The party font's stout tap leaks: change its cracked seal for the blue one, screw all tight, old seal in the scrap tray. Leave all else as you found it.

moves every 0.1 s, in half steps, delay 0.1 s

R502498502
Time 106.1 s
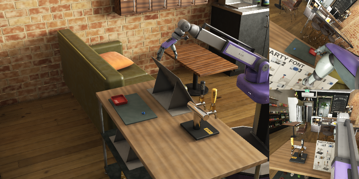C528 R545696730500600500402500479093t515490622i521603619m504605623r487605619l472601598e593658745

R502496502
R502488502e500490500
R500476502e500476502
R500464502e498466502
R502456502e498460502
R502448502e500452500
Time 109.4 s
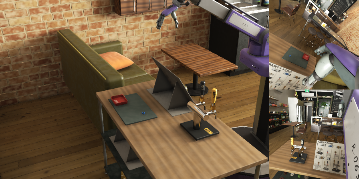C528 R545643730500600500402500479093t515490622i521603619m504605623r487601620l472600599e593606745

Ri502500500m502500500r503435474l506447497
Rr504446459l509442475
Rr503473467l507462469
Rr501495484l505484475
Rr500499496
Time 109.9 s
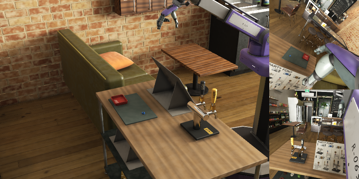C528 R545643730500600500402500479093t515490622i523603619m506605623r491533584l480534576e593606745

Rr500499497l502498495
Rr501498495 B500502500
B500507500
B500513500
B500518500
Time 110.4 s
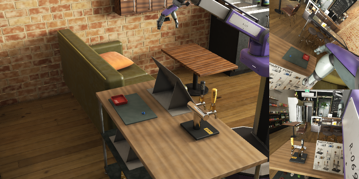C528 R546643727500600500402500479093t515490622i523603619m506605623r492532579l482532571e593606742

B500523500
B500528500
B501533500
B501538500
R502498500 B500542500
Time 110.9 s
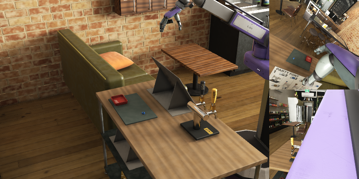C528 R549643711500600500402500479093t515490622i523603619m506605623r492532579l482532571e597606726

B500547500
B501551500
B501554500
B500559500
B500563500
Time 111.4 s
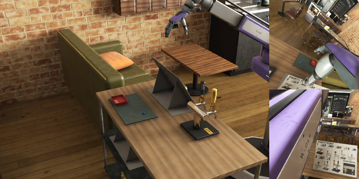C528 R555643683500600500402500479093t515490622i523603619m506605623r492532579l482532571e603606698

B501564500
B501566501
B500569501
B500570500
B501572500
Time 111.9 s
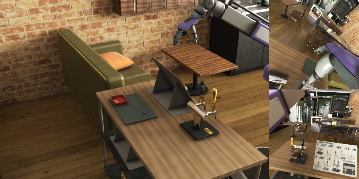C528 R563643646500600500402500479093t515490622i523603619m506605623r492532579l482532571e610606662

B501573500
B501574500
B501573500
B501573500
B500572500
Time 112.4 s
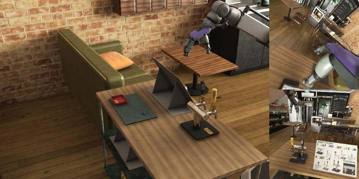C528 R571643606500600500402500479093t515490622i523603619m506605623r492532579l482532571e619606622

B500571500
B501570500
B501567500
B500566500
B500563500
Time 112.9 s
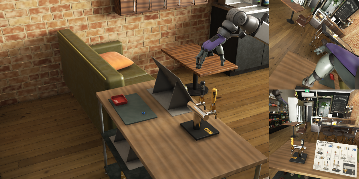C528 R578643573500600500402500479093t515490622i523603619m506605623r492532579l482532571e625606592

B501559500
B501556500
B500553500
B500548501
B501545500
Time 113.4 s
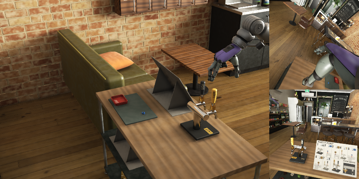C528 R586643540500600500402500478093t515490622i523603619m506605623r492532579l482532571e633606555

B501540500
B500535500
B500530500
B500526500
B500520500
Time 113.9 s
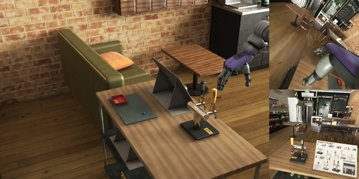C528 R589643522500600500402500478093t515490622i523603619m506605623r492532579l482532571e636606540

B500515500
B500509500
hold
B501502499
B503504497
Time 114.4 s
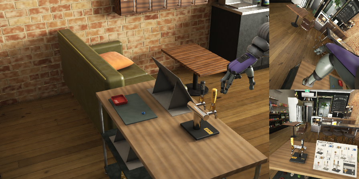C528 R590643517500600500402500479093t515490622i523603619m506605623r492532579l482532571e637606533

B505507495
B506510493
B508513490
B510517487
B512520485
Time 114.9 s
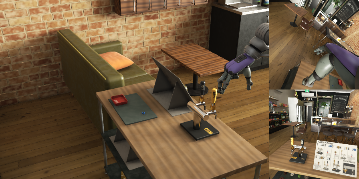C528 R587643516500600500402500481093t515490622i523603619m506605623r492532579l482532571e635606530

B514523483
B516526481
B518529479
B520531477
B521533474
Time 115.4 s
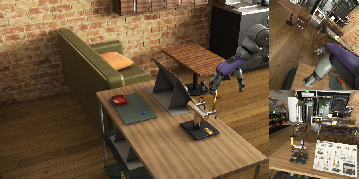C528 R577643514500600500401500489093t515490622i523603619m506605623r492532579l482532571e625606524

B523537472
B524539471
B526542469
B528544467
B530546465
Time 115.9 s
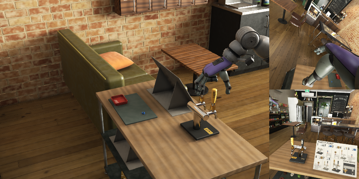C528 R562643512500600500400500501093t515490622i523603619m506605623r492532579l482532571e612606516

B531548464
B532550463
B533552461
B534553459
B536556457
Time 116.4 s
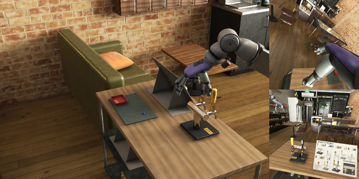C528 R544643513500600500401500516093t515490622i523603619m506605623r492532579l482532571e593606509

B537557457
B538558456
B539559456
B539561455
B540561453
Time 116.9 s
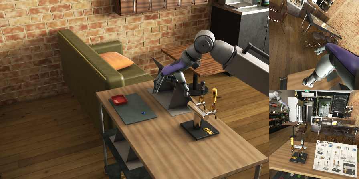C528 R522643516500600500405500532093t515490622i523603619m506605623r492532579l482532571e571606505

B540561453
B541563453
B541563453
B541562453
B541562452
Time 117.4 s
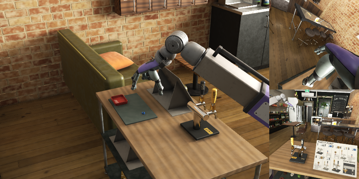C528 R501643524500600500413500549093t515490622i523603619m506605623r492532579l482532571e546606504

B540562453
B540562453
B541563452
B540561454
B540561454
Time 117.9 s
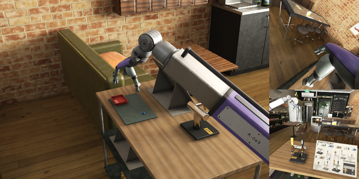C528 R481643536500600500423500564093t515490622i523603619m506605623r492532579l482532571e522606508

B540560454
B539559455
B537558457
B536557457
B535555458
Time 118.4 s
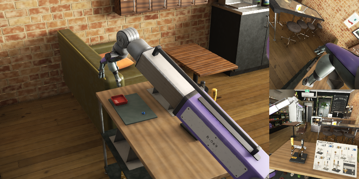C528 R464643550500600500435500576093t515490622i523603619m506605623r492532579l482532571e500606515

B535554459
B534552461
B533551462
B531548464
B530546465
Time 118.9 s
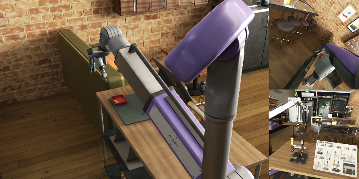C528 R452643565500600500447500585093t515490622i523603619m506605623r492532579l482532571e482606525

B528543467
B526542468
B524540470
B523537473
B522534475
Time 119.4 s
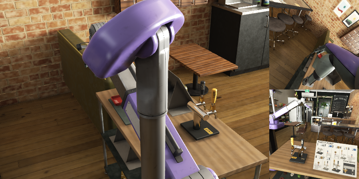C528 R444643577500600500458500591093t515490622i523603619m506605623r492532579l482532571e470606534

B520531476
B518529478
B516527481
B514523483
B513520485
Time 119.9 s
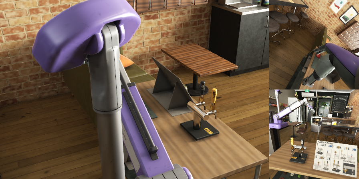C528 R440643586500600500465500594093t515490622i523603619m506605623r492532579l482532571e463606540

B510517487
B508514489
B507511492
B505508495
B503504497
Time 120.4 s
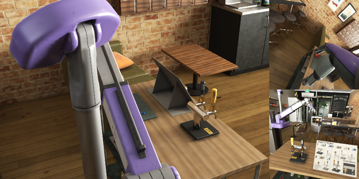C528 R438643591500600500469500595093t515490622i523603619m506605623r492532579l482532571e458606545

hold
hold
hold
hold
hold
hold
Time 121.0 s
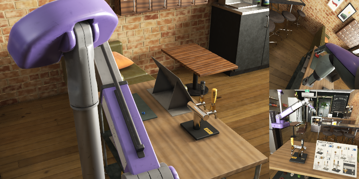C528 R438643591500600500469500595093t515490622i523603619m506605623r492532579l482532571e458606545

B501502498
B504506492
B508511485
B512516478
B516521471
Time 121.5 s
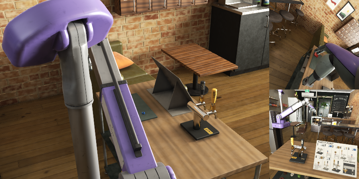C528 R440643595500600500473500596093t515490622i523603619m506605623r492532579l482532571e458606549

B520526464
B524530457
B527534452
B531538447
B534542441
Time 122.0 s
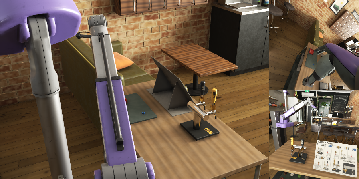C528 R451643612500600500490500599093t515490622i523603619m506605623r492532579l482532571e461606564

B537545436
B539548432
B541550429
B543552425
B544553424
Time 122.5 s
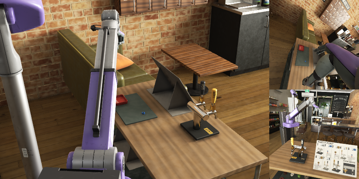C528 R473643635500600500516500599093t515490622i523603619m506605623r492532579l482532571e469606585

B545554423
B545554422
B545554421
B546554422
B546554422
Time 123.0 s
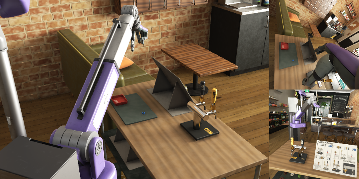C528 R504643652500600500545500589093t515490622i523603619m506605623r492532579l482532571e486606606

B544553425
B542551427
B539548430
B538547433
B536545438
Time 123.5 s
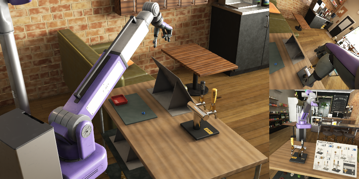C528 R536643659500600500568500573093t515490622i523603619m506605623r492532579l482532571e506606619

B533541443
B530537447
B526533453
B522529460
B519524466
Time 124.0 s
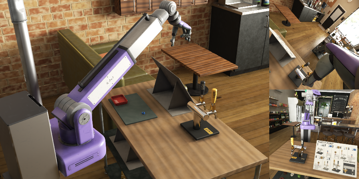C528 R559643659500600500581500559093t515490622i523603619m506605623r492532579l482532571e521606625

B515519473
B511514480
B507510487
B503505494
hold
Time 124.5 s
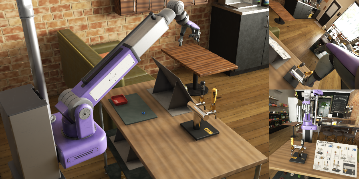C528 R567643658500600500585500553093t515490622i523603619m506605623r492532579l482532571e527606627

hold
hold
hold
hold
hold
R510518500500522500500t500503500i500498501m500497500
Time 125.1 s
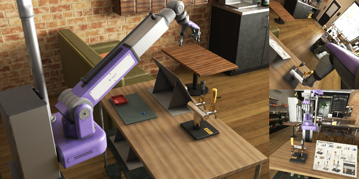C528 R567643658500600500585500553093t515490622i523603619m506605623r492532579l482532571e527606627

R522540502500546500500t500506500i500495502m500494500
R528552504500558500500t500509500i500492502m500491500
R528552504500560500500t500510500i500490503m500490500
R528554504500564498500t500511500i500491502m500489500
R528554504500564498500t500511500i500493501m500489500
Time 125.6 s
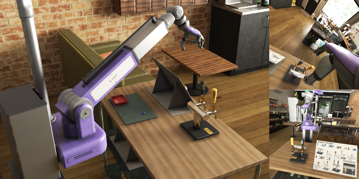C528 R573655659499600500599501513078t515501622i523593622m506594623r492532579l482532571e528616639

R528554504500562498500t500510500i500492501m500489500
R528554504498562500500t500508500i500493500m500489500
R528554502498564500500t500506500i500494500m500495500
R528554504500562498500t500505500i500496500m500496500
R528554504500562498500t500501500i500499500m500499500
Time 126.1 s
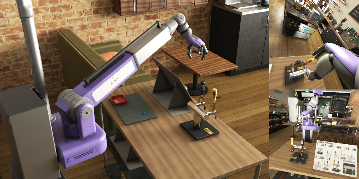C528 R580669660500600500590500457052t515514622i523582623m506580623r492532579l482532571e537629654

R528554504498562500500t501510498i500490500m500490498r500499497l501500498
R526554502498562500500t500497500i500498500m500499500r500500499l500501500
R524556502500562500500t499499500i500499500m500502500l500500501
R520550500500556500500l500500501
R516544500500548500500
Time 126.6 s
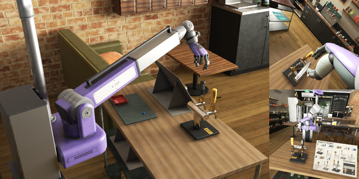C528 R587685662500600500553500415046t515516622i523578623m506577623r492532578l482532570e552641668

R508530500500530500500
R502514498500512502500
R500504496
R500500496500500500500
hold
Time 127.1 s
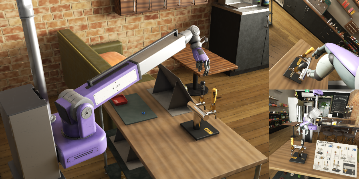C528 R589691662500600500536500407047t515517622i523578623m506578623r492532578l482532570e557645670

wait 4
R498496496
hold
hold
R500498496
hold
R500500496
R504516496
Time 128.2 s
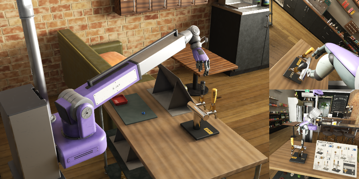C528 R589691662500600500536500407047t515517622i523578623m506578623r492532578l482532570e557645670

R508534494
R506544494
R502546494
R500546496
R500544498
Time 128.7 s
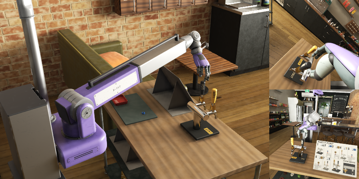C528 R590701661500600499536499407047t515517622i523578623m506578623r492532578l482532570e558655670

R498534498
R498522496
hold
R500502498
R500498498
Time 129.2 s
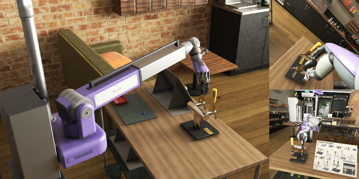C528 R590708661500600500536499407047t515517622i523578623m506578623r492532578l482532570e558660669

hold
hold
R498502496
R498504496t500503500i500498500m500499500
R498504496t500506500i500495500m500495500
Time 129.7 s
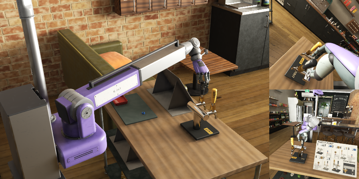C528 R590709661500600500536500407046t515517622i523578623m506578623r492532578l482532570e558661669

Rt500509500i500492500m500492500
Rt500510500i500490500m500490500
Rt500510500i500491500m500489500
Rt500503500m500495500
Rt500500499i500497500
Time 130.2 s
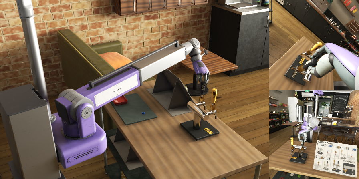C528 R590709661500600500536500407023t515527623i523565623m506565623r492532578l482532570e557661669

Rt501506498i500497499m500499499r500499499
Rt502514495i499494498m500495497r500499496l501499497
Rt502518494i499492498m500493497l502499496
Rt501515495i499494498m500495498r500499496
Rt501516495i499492498m500495498r500499496l502500496
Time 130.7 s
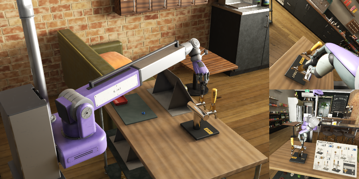C528 R590709661500600500536500407020t515528621i523563622m506564621r492530574l483531566e557661669

Rt502518494m500494498r500499496l501499496
Rt502519494i499491498m499493498r500499496l501499496
Rt502520493m499492498r500499496l501499496
Rr500499496
Rt503529488i498486496m500488495r500499496
R498500494t504533485i497484495m500486493r500499496l500501498
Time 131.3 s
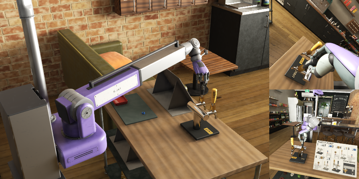C528 R590709661500600500536500407019t515529622i524563622m506563622r492529568l484530560e557661669

Rt504534484i497482495m500485493r500500496
R498500494500498500500m499485493l500501499
Rr499500497l500501499
R498500494500498500500t504535483r499500497
R498500494500492500500
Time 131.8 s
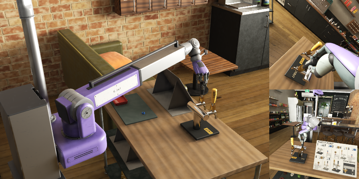C528 R590709661500600500537500407018t516529622i524562623m506562622r492528564l483531557e557661669

R498500494500482500500
R498500494500472500500
R498500494500466500500t502534483m500487494
R498500496500462500500
R500500496500458500500t499533484m500489495
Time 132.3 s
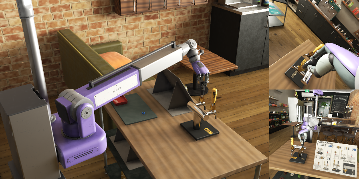C528 R590709661500600500558500419018t520529622i523563623m506560621r492528564l483531556e551661664

R500500496500456500500
R500500496500454500500t496534484i498481494
R500500496500456500500
R500500496500456500500t492534484i497480494
R500500496500464500500
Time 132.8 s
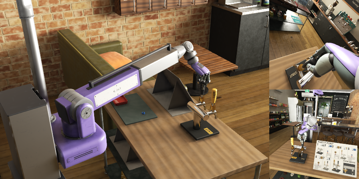C528 R590709661500600500583500444016t523530621i524564623m506559621r492528564l483531556e546662658

Rt491532484
Rt490531485i498480494m500491496
hold
Rt492529486i497482494
R500498496t496528487i496484495m500487494
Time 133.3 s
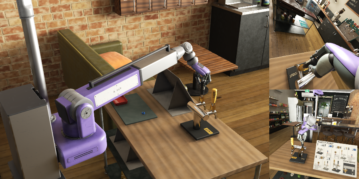C528 R590709661500600500589500454018t513530621i525562623m506563622r492528564l483531556e544661655

hold
hold
Rt502528488i497486496
R498498492500498500500t501525490i498488496m500488495
R498498492502474500500t500511497i499495499m500495498r500500499
R498500492502444500500t500501500i500499500m499500500r500500501
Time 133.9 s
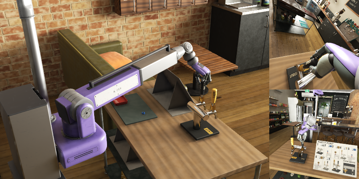C528 R590709661500600499590500456018t512529621i525562623m507564622r492528564l483531556e544661653

R498500492500418500500i499500500m499500500r499500500
R498500494500402500500t503507499i498498500r499503513l500501514
R498500496502392500500t504516496i498493498m500495498r500502510l500501511
R500498496502388500500t504522493i498487497m500491497r500501502l501500505
R500498496502390500500t502521492i498485496m500490496l501500496
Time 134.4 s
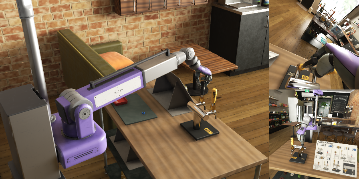C528 R590709661500600499596501527020t514530622i524566623m506564622r491530575l482531566e544662636

R500498496502390500500
R498498496504390502500r500499496l501500496
R498496496502388502500i497485496r500499496l501500496
R498496496502398502500
R496496496502414502500t503519493r500500496l500500497
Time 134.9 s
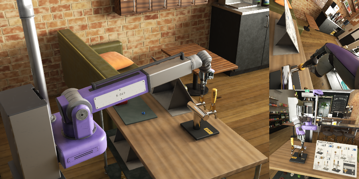C528 R590709661501600499521501598018t513532621i524566623m506563622r492529568l483531559e567661622

R496496496502446502500r500500496
hold
Rr500500497
hold
hold
